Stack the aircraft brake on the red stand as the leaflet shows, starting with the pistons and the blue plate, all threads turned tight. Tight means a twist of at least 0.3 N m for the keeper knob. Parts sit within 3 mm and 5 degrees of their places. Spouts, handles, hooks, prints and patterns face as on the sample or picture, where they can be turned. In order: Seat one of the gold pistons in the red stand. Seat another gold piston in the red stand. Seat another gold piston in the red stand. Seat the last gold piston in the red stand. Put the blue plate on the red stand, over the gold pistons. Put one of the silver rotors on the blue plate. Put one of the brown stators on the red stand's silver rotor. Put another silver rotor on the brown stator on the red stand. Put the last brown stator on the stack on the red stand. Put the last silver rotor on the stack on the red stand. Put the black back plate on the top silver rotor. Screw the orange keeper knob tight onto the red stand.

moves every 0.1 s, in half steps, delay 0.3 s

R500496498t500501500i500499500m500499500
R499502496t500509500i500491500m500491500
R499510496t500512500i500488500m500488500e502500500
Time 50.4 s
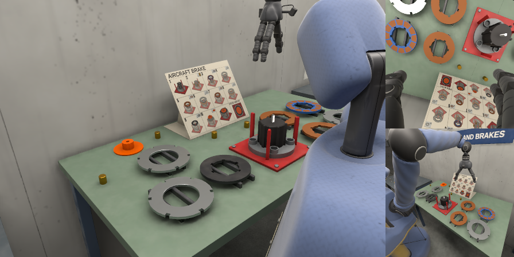C525 R566556542500600499441500419152t500408677i515590678m485590678e639476458

R502510498t500511500i500489500m500489500e500498498
Rt500509499i500490499m500490499
Rt500507499i500489499m500489499
Rt500506500i500489500m500489500
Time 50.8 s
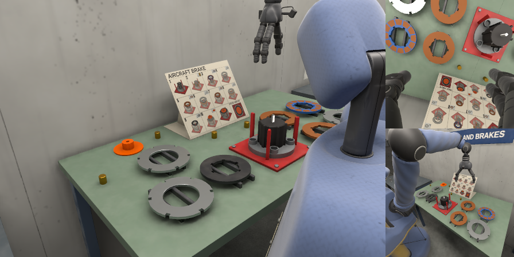C525 R566558542500600499441499419139t500418677i515580679m485580679e639476458

Rt500506500i500488500m500488500
Rt500507500i500488500m500488500
R499496496t500508500i500488500m500488500
R501494494t500508500i500488500m500488500
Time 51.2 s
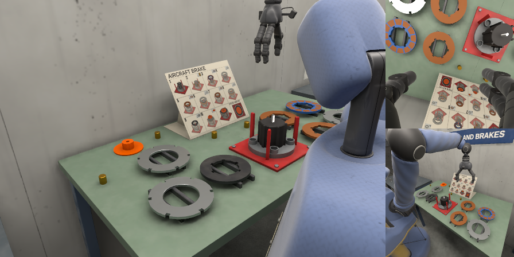C525 R566558542500600499441499419120t500426677i515569678m485569678e639476457

R501494494t500509500i500488500m500488500
Rt500509500i500488500m500488500
Rt500509500i500488500m500488500
Rt500509500i500488500m500488500
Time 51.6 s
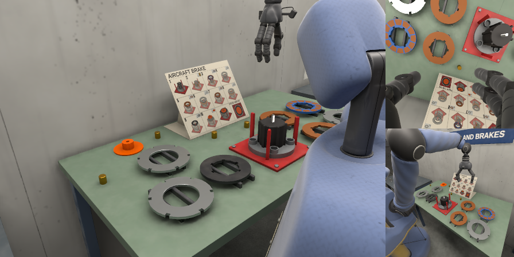C525 R566558542500600499441499419094t500436677i515553678m485553678e639476457

Rt500510500i500488500m500488500
Rt500511500i500488500m500488500 B495505506
Rt500512500i500488500m500488500 B485514517
Rt500512500i500490500m500490500 B475523530
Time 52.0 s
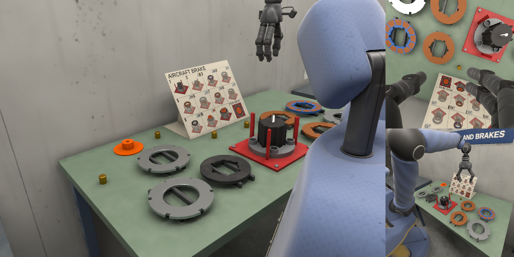C525 R566558542500600499441499419069t500447677i515539678m485539678e639476457

Rt500512500i500495500m500495500 B466531540
Rt500512500i500496500m500496500 B459537547
Rt500512500i500498500m500498500 B457539550
Rt500505499i500494499m500494499 B458538550
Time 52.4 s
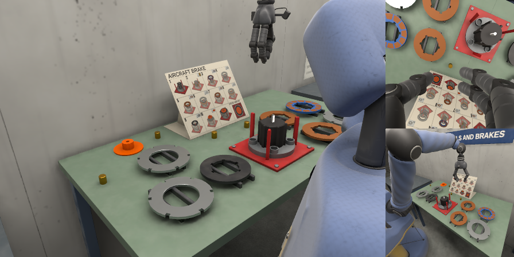C525 R555558531500600499446499416042t500461677i515526678m485526678e635475452

Rt500502500i500499500m500499500 B462535545
Rt500504499i500497499m500497499 B469529536
Rt500512497i500494498m500494498 B479520525
Rt500501500i500501500m500501500 B490510513
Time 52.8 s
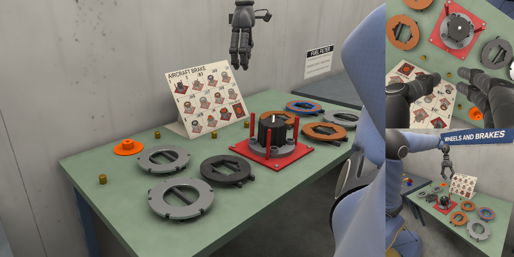C525 R533558504501600499459500409027t500472676i515522678m485522678e623475438

Rt500499501i500503501m500503501
hold
hold
hold
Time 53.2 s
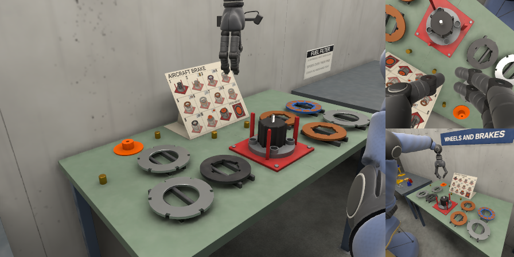C525 R525558491501600500465500406016t500479675i515518677m485518677e617476430

Ri500501500m500501500
hold
hold
R495522511503502504500
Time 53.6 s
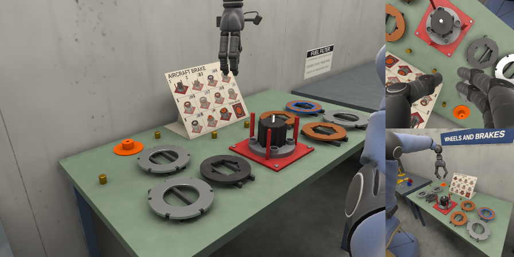C525 R525558491501600499465500406025t500475677i515522678m485522678e618476430

R489550522503504508500
R484572534503506510500
R483580539503506510500
R481584537504506512500
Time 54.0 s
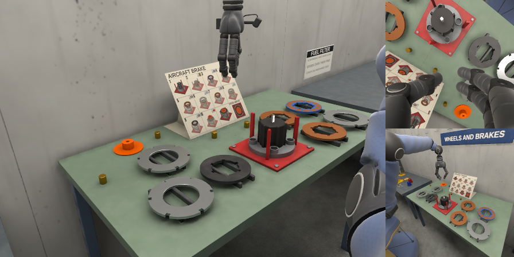C525 R524561493499600500464500407025t500475677i515523678m485523678e619477431

R479584537506506511500
R481582539508506511500
R481582539506506511500
R481584539506506511500
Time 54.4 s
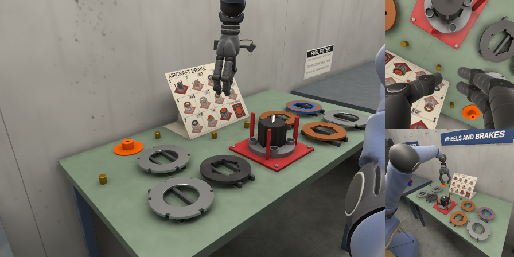C525 R520577501493600502461499408026t500475677i515523678m485523678e625490446

R481584539508506511500
R484578534508506511500
R488568528505506509500
R490554519505504507500e510544529
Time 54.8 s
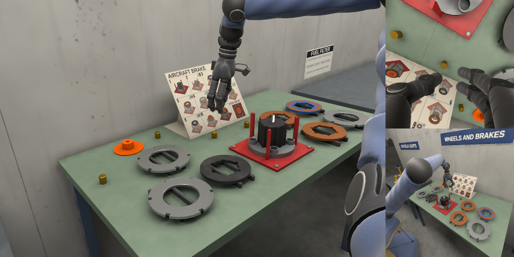C525 R515599511485599507456499410026t500475677i515523678m485523678e629504458

R493538511505502505500
R497518504503502504500
R500504500
R502496498
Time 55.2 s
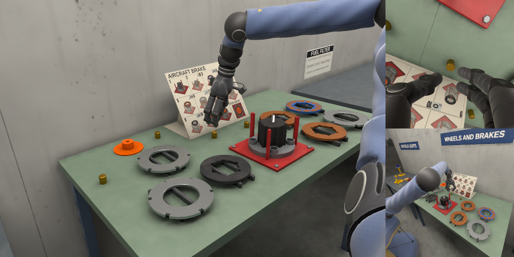C525 R512613517480597510453500412026t500475677i515523678m485523678e631515466

hold
R502500498
R501520496
R501538494
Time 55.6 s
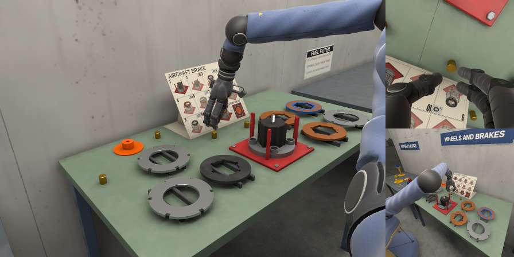C525 R512615518479597511452499412026t500475677i515523678m485523678e632517468

R499540496
R500530498
R501520496
R501512496
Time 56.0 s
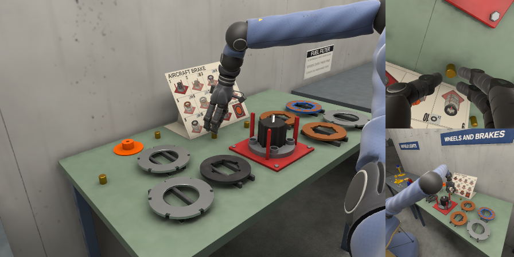C525 R512621517479597511453499412026t500475677i515523678m485523678e632520469

R502506498
hold
hold
Rt500504500i500496500m500496500
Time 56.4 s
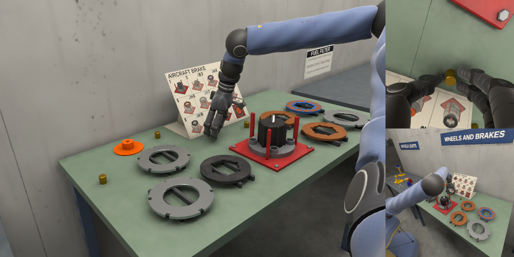C525 R512625517479597511453500412026t500475677i515523678m485523678e632523471

Rt500505500i500495500m500495500
Rt500505500m500495500
Rt500505500i500495500m500495500
Rt500505500i500496500m500495500
Rt500505500i500496500m500495500
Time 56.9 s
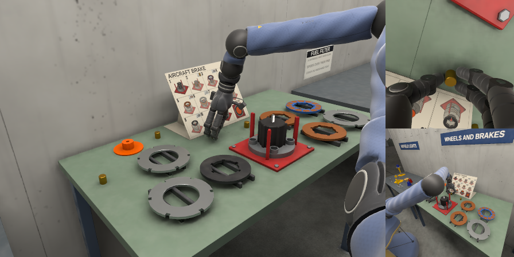C525 R512626517479597511452499412019t500479677i515520678m485520678e632523471

Rt500501500i500499500m500499500
Rt500505498i500497499m500496498
Rt500509496i500493498m500493497
Rt500512495i500491497m500491496
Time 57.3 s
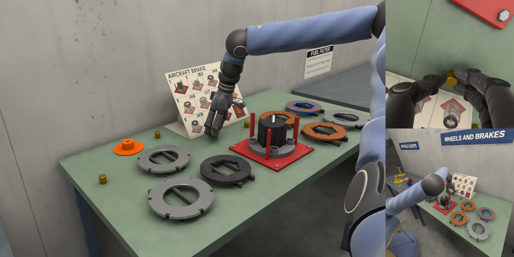C525 R512626517479597511452499412012t500482677i515517678m485517679e632523471

R500494498
R502476498i500491497m500490497
R503454496t500510496i500493497m500492497
R516436484502496502500t500508497i500494498m500494498
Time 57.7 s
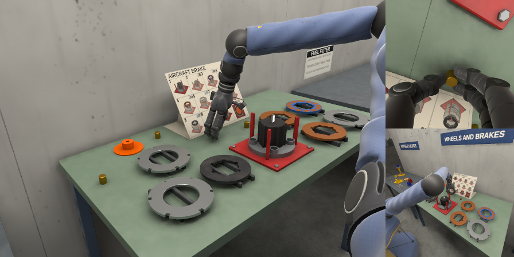C525 R512626517479597511452499412010t500483676i515517678m485516678e632523471

R531428472502492500500m500493498
R549430459500492500500t500510496i500493497m500492497
R558436452500492500500t500511496i500492497m500491497e558478450
R564444447500490500500i500491497e563480445
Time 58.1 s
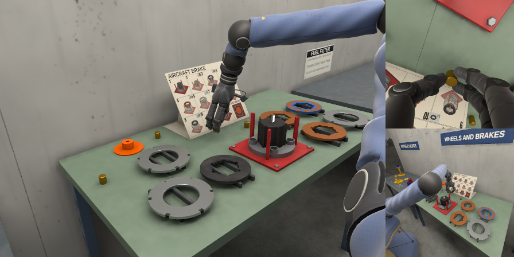C525 R514616515478597511454500411010t500483676i515516678m485516678e635520468

R565446445498490498500
R567448443498490498500
R567452443498492498500
R564462447500492500500
